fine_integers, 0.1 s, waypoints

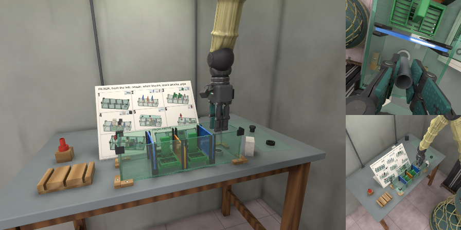R 405 -513 123, -1 0 -100, 59 -81 0, 21. Base. Camera 337 138 341, 34 -90 -27, -94 -34 -3
40465,-51254,12294,29860,9719,-124,2062,0,0,0

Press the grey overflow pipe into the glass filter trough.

40438,-51216,6858,29905,9565,58,0,38,2,-3
